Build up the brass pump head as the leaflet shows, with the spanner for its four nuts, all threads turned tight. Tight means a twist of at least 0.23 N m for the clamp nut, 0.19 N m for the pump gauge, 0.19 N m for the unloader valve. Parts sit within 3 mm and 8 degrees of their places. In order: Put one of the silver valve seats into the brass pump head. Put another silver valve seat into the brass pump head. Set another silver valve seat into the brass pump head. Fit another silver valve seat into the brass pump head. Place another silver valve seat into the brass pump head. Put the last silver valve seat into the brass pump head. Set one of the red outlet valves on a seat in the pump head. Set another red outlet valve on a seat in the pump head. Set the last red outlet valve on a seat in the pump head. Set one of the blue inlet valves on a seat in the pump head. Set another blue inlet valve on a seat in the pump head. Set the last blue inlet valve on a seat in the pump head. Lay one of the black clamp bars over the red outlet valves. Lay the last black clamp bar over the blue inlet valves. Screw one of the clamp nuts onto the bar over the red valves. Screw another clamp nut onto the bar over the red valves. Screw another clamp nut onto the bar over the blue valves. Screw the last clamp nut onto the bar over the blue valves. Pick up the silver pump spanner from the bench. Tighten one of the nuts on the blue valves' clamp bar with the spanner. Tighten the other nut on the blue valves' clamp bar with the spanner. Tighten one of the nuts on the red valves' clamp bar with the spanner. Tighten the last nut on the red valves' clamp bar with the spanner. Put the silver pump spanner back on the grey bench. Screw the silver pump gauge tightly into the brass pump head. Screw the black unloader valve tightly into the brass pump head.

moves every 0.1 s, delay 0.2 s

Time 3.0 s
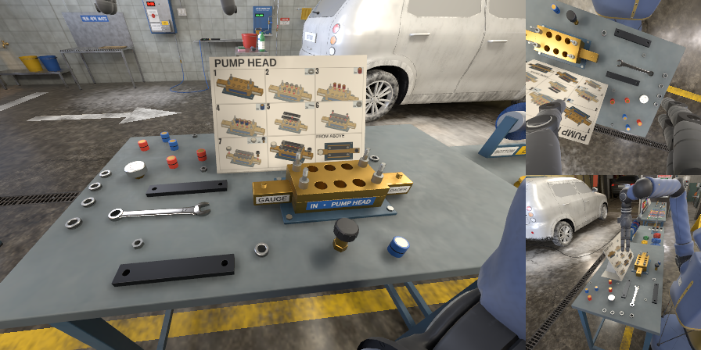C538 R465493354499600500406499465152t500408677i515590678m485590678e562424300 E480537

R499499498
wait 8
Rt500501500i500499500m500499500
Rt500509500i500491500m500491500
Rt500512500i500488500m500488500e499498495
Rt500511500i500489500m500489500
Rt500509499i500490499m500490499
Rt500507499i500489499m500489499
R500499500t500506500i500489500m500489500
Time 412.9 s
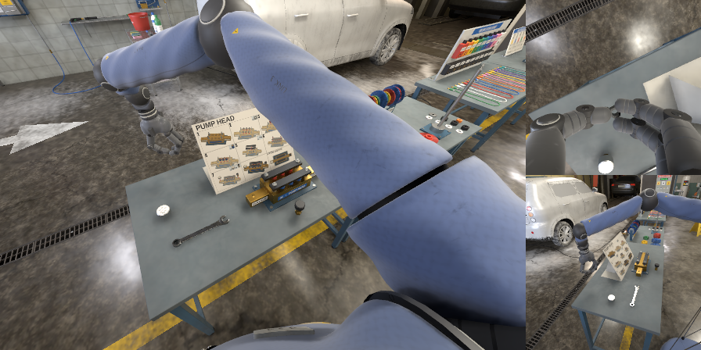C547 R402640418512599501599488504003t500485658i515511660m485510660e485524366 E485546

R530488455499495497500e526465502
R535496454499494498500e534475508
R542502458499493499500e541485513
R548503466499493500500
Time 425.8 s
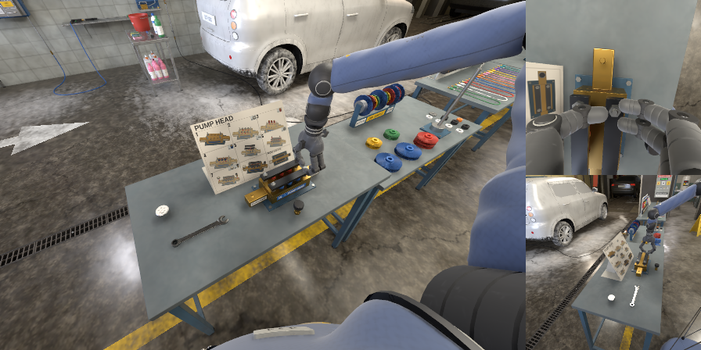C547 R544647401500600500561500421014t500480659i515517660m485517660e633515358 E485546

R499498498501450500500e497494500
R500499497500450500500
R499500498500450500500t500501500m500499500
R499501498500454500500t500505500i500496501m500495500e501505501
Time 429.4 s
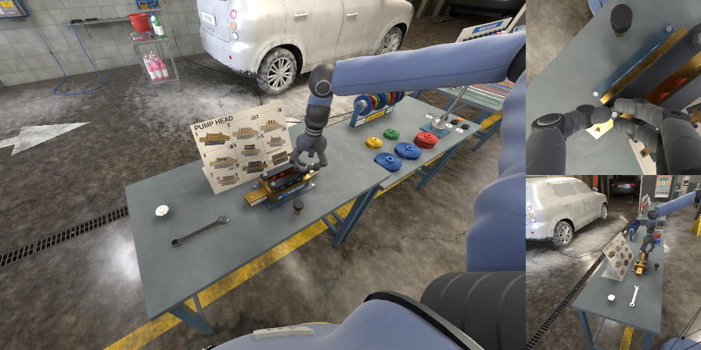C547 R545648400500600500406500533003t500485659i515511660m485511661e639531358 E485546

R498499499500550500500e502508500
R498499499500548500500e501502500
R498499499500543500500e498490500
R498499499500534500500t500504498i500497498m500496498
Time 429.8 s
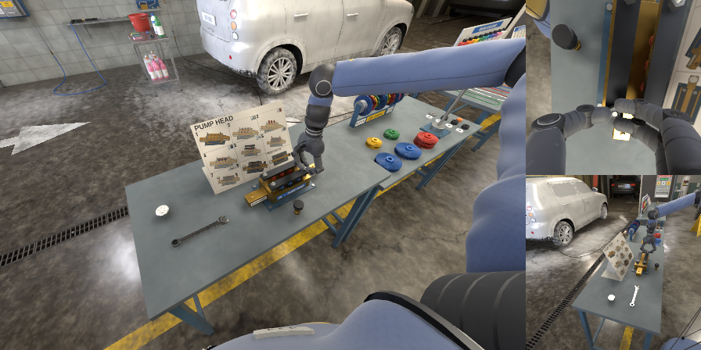C547 R545648400500600500451500587003t500485659i515511660m485511661e639533358 E485546

R498499499500519500500t500501500i500499500m500499500
Rt500499500i500501500m500501500
R499499499500501500500t500497500i500503500m500503500
Rt500496500i500505500m500504500
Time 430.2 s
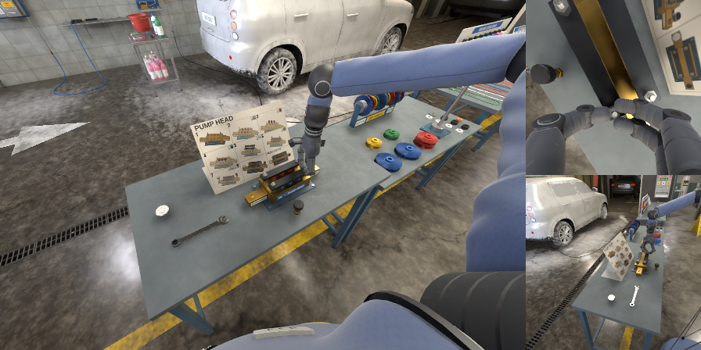C547 R545648400500600500497500600003t500485659i515511660m485511661e638530359 E485546

R499499499t500495500i500507500m500507500
Rt500497500i500505500
Rt500499500m500503499
hold
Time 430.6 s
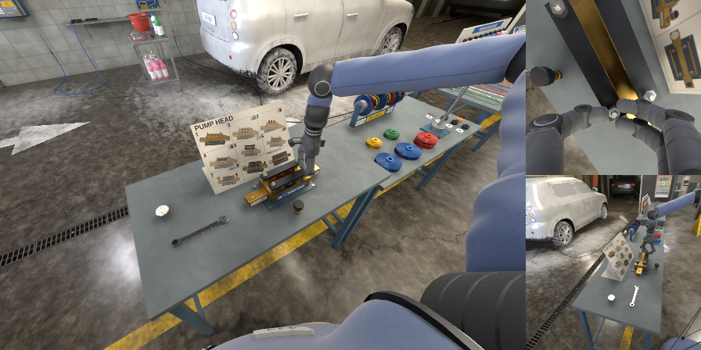C547 R544648400500600500498500600011t500482659i515515660m485515661e638531359 E485546

hold
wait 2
R500497499500485500500e500496499
R500496499500470500500
R499496499501459500500
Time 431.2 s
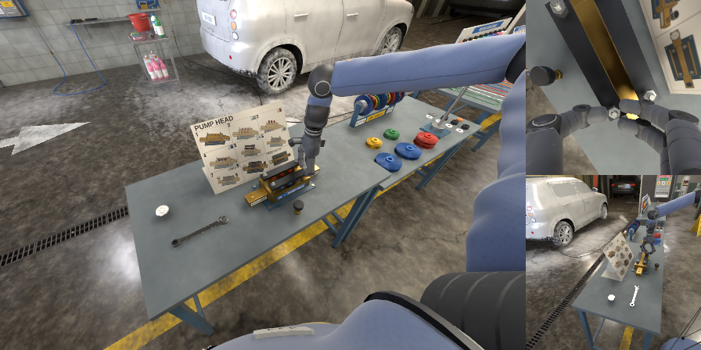C547 R544648400500600500497500600015t500480659i515518660m485517660e638531359 E485546

R499497499501453500500e500497499
R500498500500450500500
R500498500500450500500e500495499
R500499499500450500500
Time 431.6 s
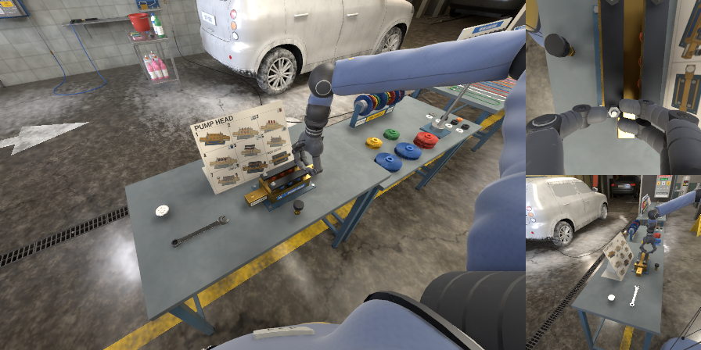C547 R545648400500600501447499585015t500480659i515518660m485517660e638528358 E485546

R499498499500450500500e498495500
R499498499500450499500
R499498500501450500500e497493500
R499499500500450500500
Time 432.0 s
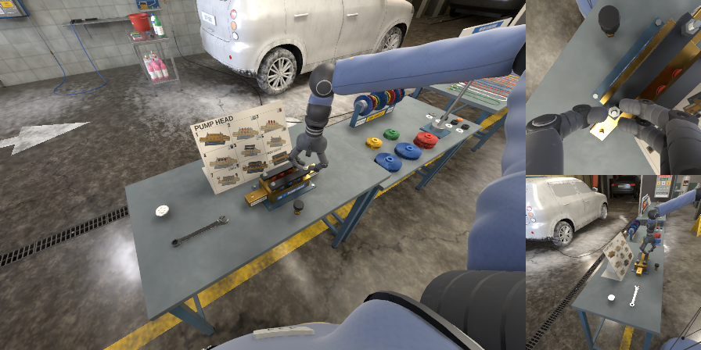C547 R545648400499600500404500528015t500480659i515518660m485517660e638526358 E485546

R500499499500450500500
R499498499500450500500e499496500
R499498499501450500500
R499498499501450500500e497494500
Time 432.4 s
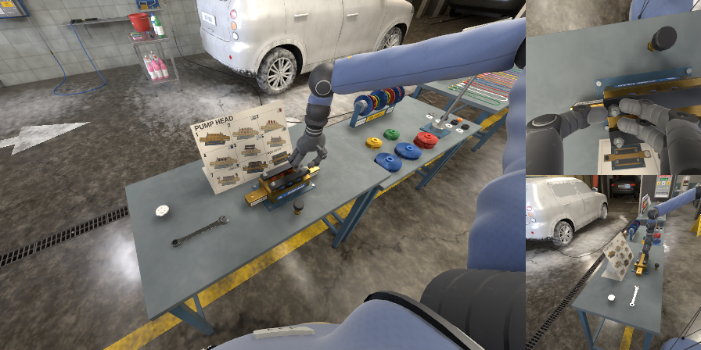C547 R545648401500600500409500458015t500480659i515518660m485517660e636523358 E485546

R499499499500450499500
R498498499500450500500
R498498499500450500500e498494500
R499498499501449500500
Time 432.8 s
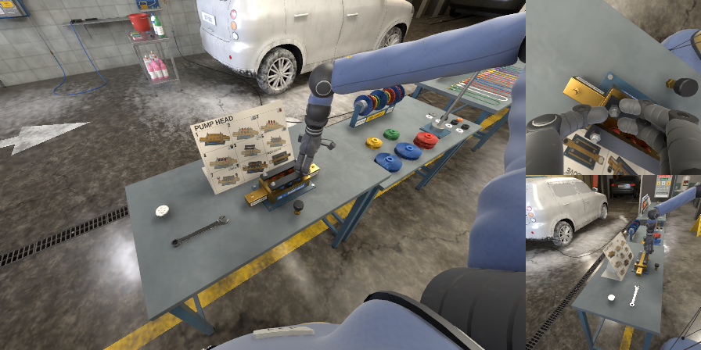C547 R545648401500600500459500409015t500480659i515518660m485517660e635520359 E485546

R498498499501449500500e497493500
R499499498500450500500
R499498499500450500500e496493500
R499499498500450500500
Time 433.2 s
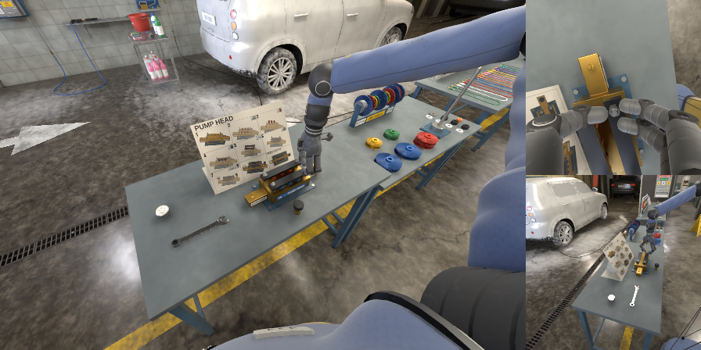C547 R544648401500600500531500405015t500480659i515518660m485517660e634517359 E485546

R499498498501450500500
R499499498501450500500e497493500
R499499498500450500500
R499499498500450500500
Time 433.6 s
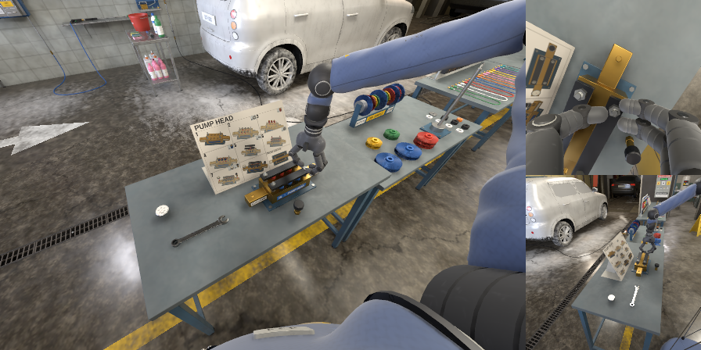C547 R544647401500600500586500449015t500480659i515518660m485517660e632514358 E485546

R499500498500450500500t500502500i500499500m500499500e496495500
R499500498501453500500t500506500i500495500m500495500e501504500
R500500498501459500500e509518500
R501500498500472500500t500505500i500495500m500495500
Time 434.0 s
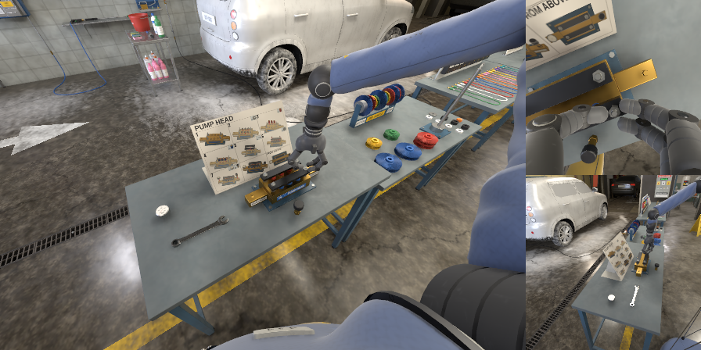C547 R544648401499600500598501518014t500481659i515518660m485517660e630511358 E485546

R500499499500487500500t500499500i500494500m500495500
R499499499i500495500m500495500
Ri500495500m500495500
R499499499500509500500t500502499i500499499m500499499
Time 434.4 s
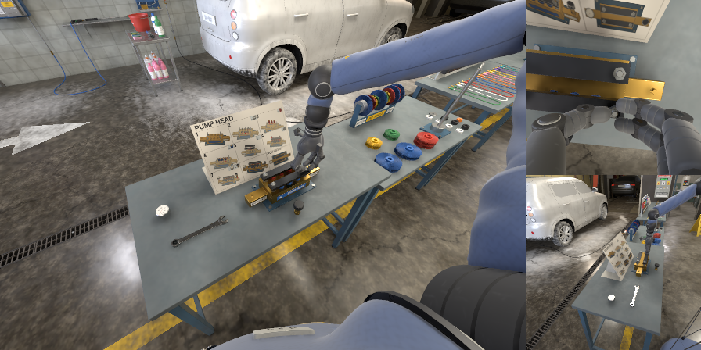C547 R544648400499600500582500557005t500485659i515512660m485512660e632514359 E485546

R499499499500523500500t500504498i500498498m500498498
R499499499500537500500t500505498
R499499499500546500500t500506498i500497498m500496498
R499499499500549500500e503510501
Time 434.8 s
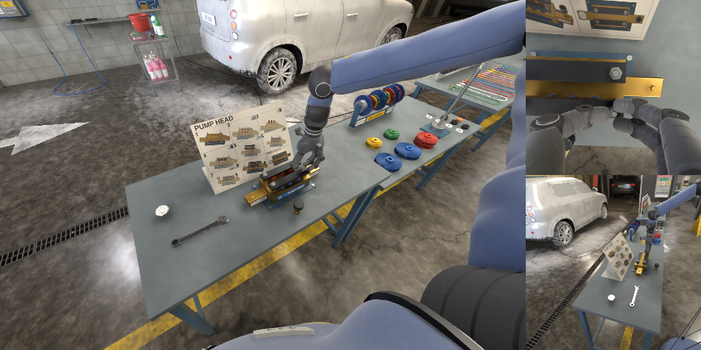C547 R544648401499600500590500545003t500484658i515509660m485511661e633515359 E485546

R499499499500550500500i500496498m500494497
R499499499500550500500t500506497i500495497
R500499499500550500500e503509500
R500499499500550500500
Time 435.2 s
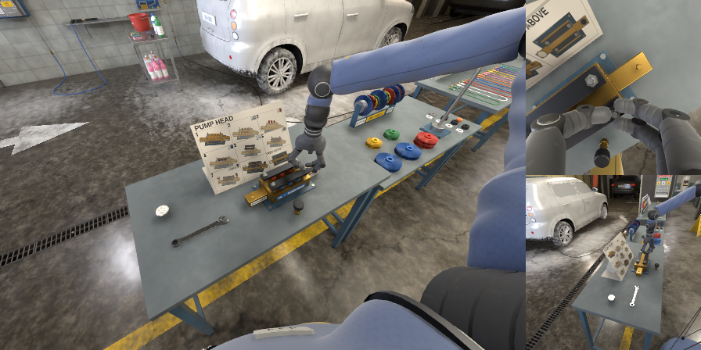C547 R544648401500600500598500478003t500485659i515510661m485512661e634519359 E485546

R500499499500550500500
R500499499500550500500e504509500
R500499499500551500500
R499499499500551500500e503507500
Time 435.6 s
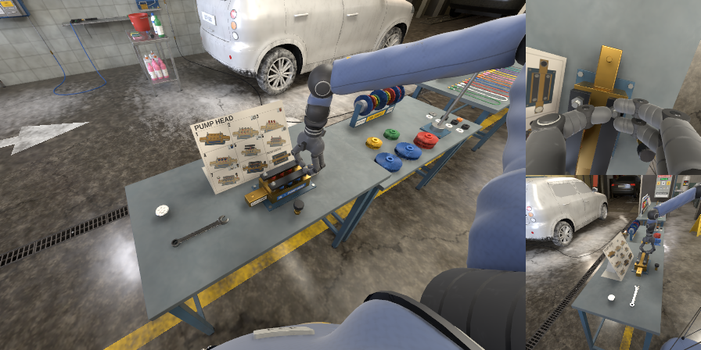C547 R544648401500600500559500419003t500485659i515510660m485511661e636522359 E485546

R499499499500550500500
R499499498500550500500e503508500
R499499498500550500500
R499499498500550500500e502507500
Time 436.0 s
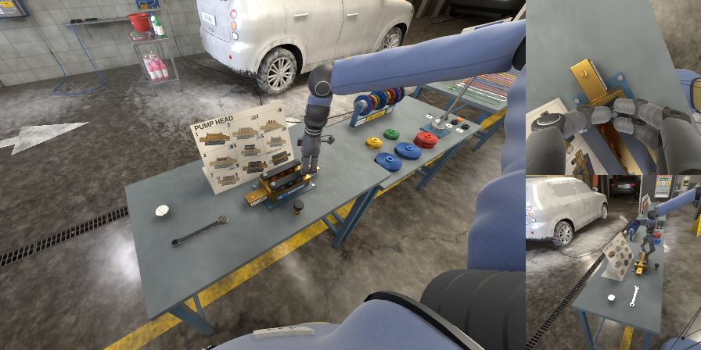C547 R545648401500600500491500400003t500485659i515510660m485511661e636525359 E485546

R499499498500550500500m500493496
R499499498500550500500e504507499
R499499498500550500500
R499499498500550500500e504507499
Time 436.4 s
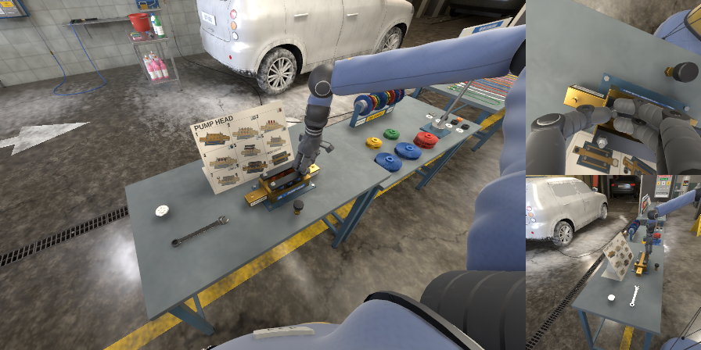C547 R545648401500600500427500431003t500485659i515510660m485511661e637527359 E485546

R499499499500550500500
R498499499500550500500e502507500
R498499499500551500500
R498499499500551500500e504506499
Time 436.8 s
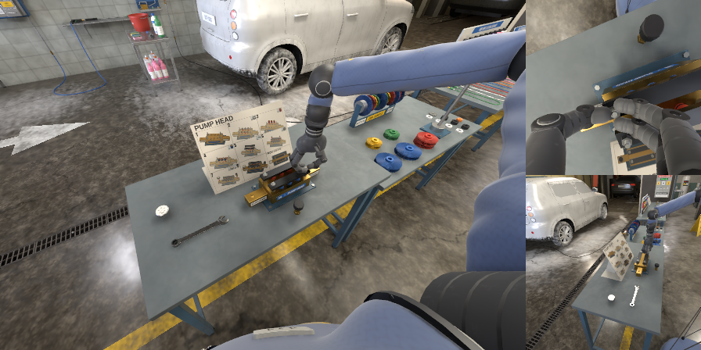C547 R545648401500600500400500496003t500485659i515510660m485511661e638530359 E485546

R498499499500550500500
R498499499500550500500e504507499
R498499499500550500500
R498499499500548500500e500501500
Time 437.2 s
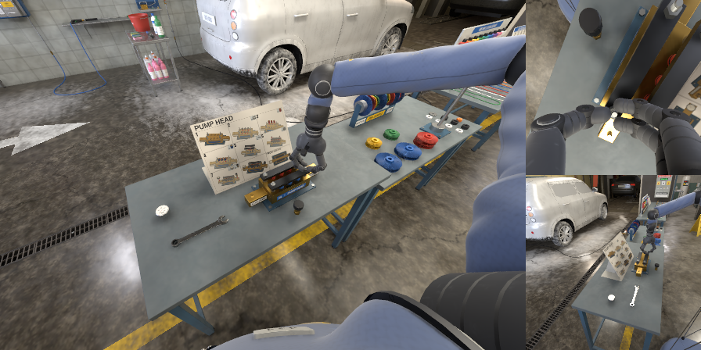C547 R545649400500600500423500563003t500485659i515510660m485511661e639532359 E485546

R498499499500543500500e498491500
R499499499501535500500t500504498i500497498m500495497e499491499
R499499499501520500500t500501500i500499500m500499500
Rt500499500i500501500m500501500
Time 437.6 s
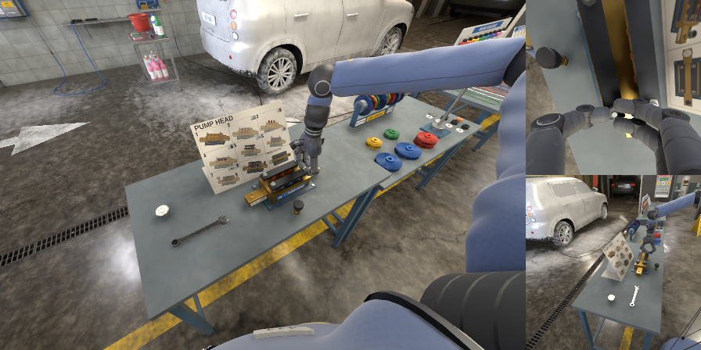C547 R544649400500600500480500598003t500485658i515510660m485511661e638531359 E485546

Rt500497500i500503500m500503500
Rt500496500i500504500m500504500
Rt500495500i500507500m500507500
Rt500497500i500506500m500505500
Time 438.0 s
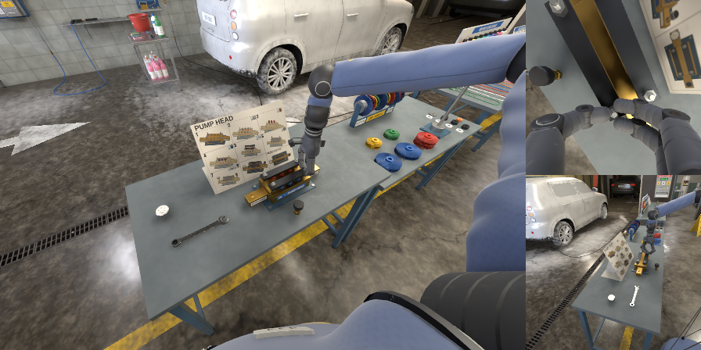C547 R545649400500600500497500600005t500484658i515510660m485512661e638530359 E485546

Rt500499500
Rt500501500
Rm500500499
hold
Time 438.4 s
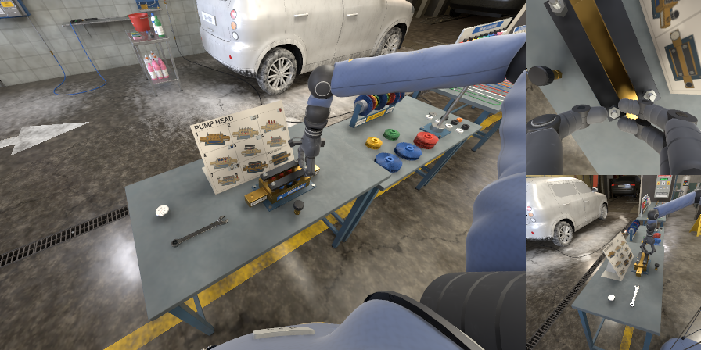C547 R545649400500600500497500600015t500480658i515517660m485518661e638530359 E485546

hold
R499497499500486500500
R500496499500470500500e500497499
R500496499500458500500e500496499
R500497499500453500500e500495499
R499497499500451500500
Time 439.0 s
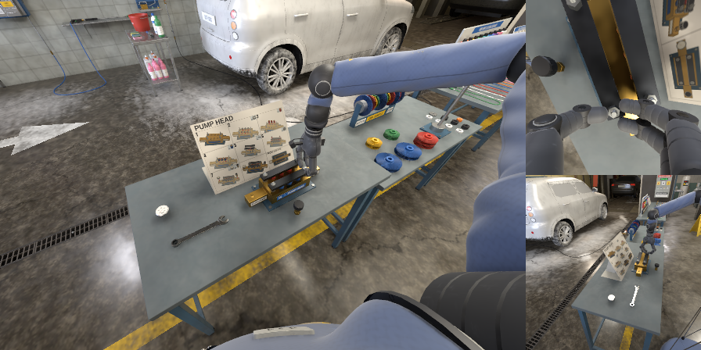C547 R545648400500600500477500597014t500481658i515518660m485518660e638530358 E485546

R499498500500450500500e499496500
R500499500500449500500
R500499500501449500500e499494499
R499498499501450500500
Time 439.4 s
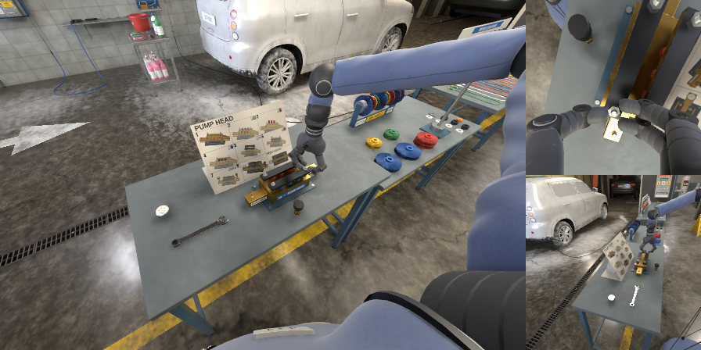C547 R545648400499600500420500560014t500481658i515518660m485518660e638527358 E485546

R499498499501450499500
R499498499500450499500e498496501
R499499499500450500500
R499498499500450500500e497493500
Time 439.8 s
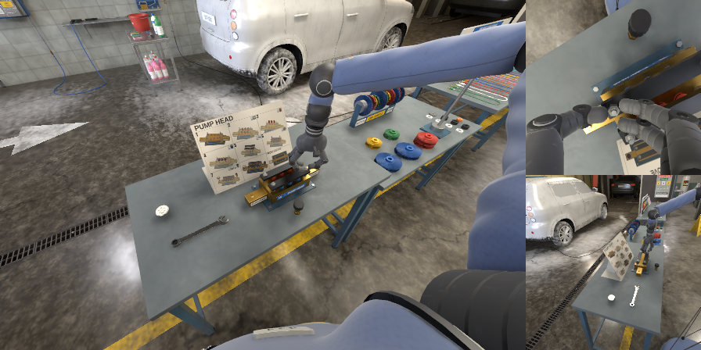C547 R545648401500600500400500492014t500481658i515518660m485518660e637525358 E485546

R499498499500450500500
R498498500501450500500
R499499499501450500500e496497501
R499499499500449499500
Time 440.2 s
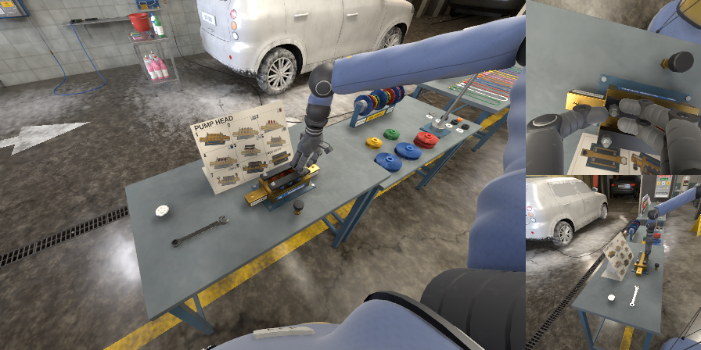C547 R545648401500600500430500428014t500481658i515518660m485518660e636522358 E485546

R498498499500449500500e495493501
R498498499500450500500
R499498498501450500500e499494499
R499499498501450500500
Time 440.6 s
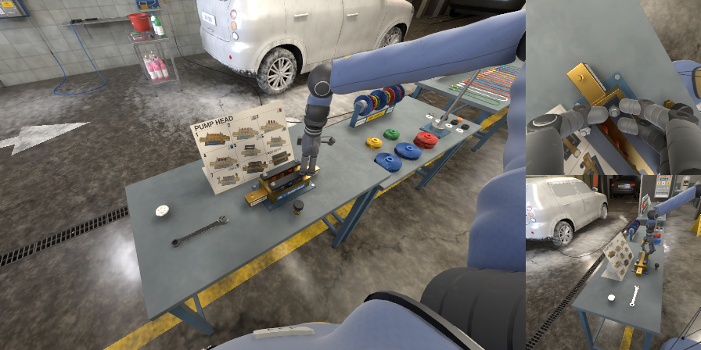C547 R544648401500600500496500400014t500481658i515518660m485518660e634519359 E485546

R499498499500450500500e497493500
R499498498500450500500
R499498498500450500500e496493500
R499499498500450500500
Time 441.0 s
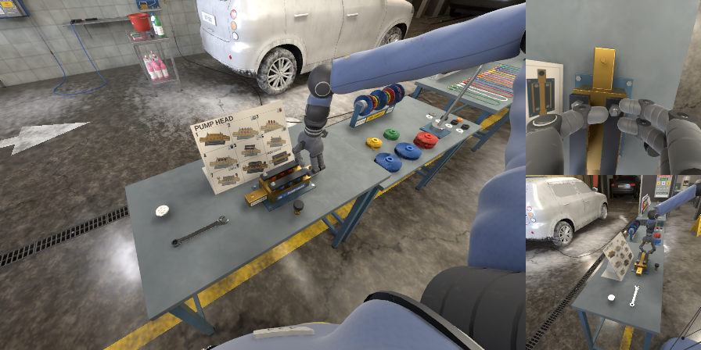C547 R544648401500600500563500422014t500481658i515518660m485518660e633516359 E485546

R499499498501450500500
R499499498501449500500e497494500
R500500498500449500500t500501500i500499499
R499500498500453500500t500505500i500495500m500495500e500504501
